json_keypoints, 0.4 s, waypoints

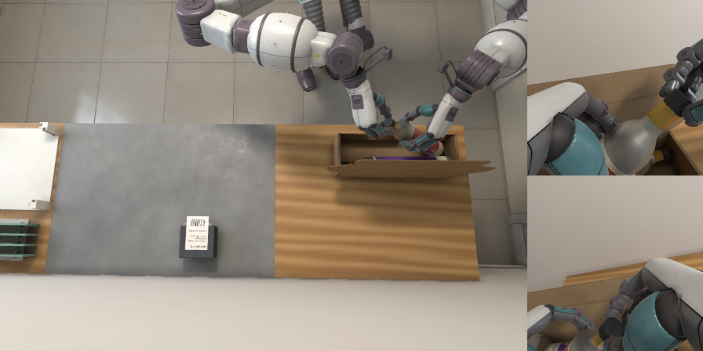R 709 -276 295, 31 64 -70, 81 -56 -16, 13, tips 21 41 152, 34 81 154, 7 68 152. L 751 -196 214, -21 -45 -87, -91 41 0, 53, tips 22 -21 153, 34 -93 155, 10 -95 155. Base. Camera 892 -723 1234, -18 5 -98, 39 92 -2
{"right": {"points": [671.6, -353.1, 378.9, 695.5, -266.9, 297.2, 722.0, -285.4, 292.0], "thumb": [20.7, 41.4, 152.3], "index": [34.0, 81.0, 154.4], "middle": [7.4, 68.3, 152.5]}, "left": {"points": [775.8, -142.5, 318.7, 717.9, -181.3, 214.5, 784.0, -211.3, 214.2], "thumb": [22.1, -20.9, 153.1], "index": [33.7, -93.1, 154.8], "middle": [9.5, -94.6, 155.2]}, "base": [0.0, 0.0, 0.000]}

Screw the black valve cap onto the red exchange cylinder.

{"right": {"points": [672.3, -348.1, 383.0, 707.7, -264.8, 303.6, 710.7, -280.3, 291.2], "thumb": [26.9, 74.4, 139.1], "index": [30.9, 60.2, 147.2], "middle": [7.4, 59.7, 148.3]}, "left": {"points": [774.2, -142.5, 317.7, 722.4, -184.9, 214.0, 775.2, -209.0, 213.7], "thumb": [26.5, -58.7, 143.1], "index": [32.1, -72.2, 149.8], "middle": [8.4, -76.7, 150.7]}, "base": [0.0, 0.1, 0.000]}
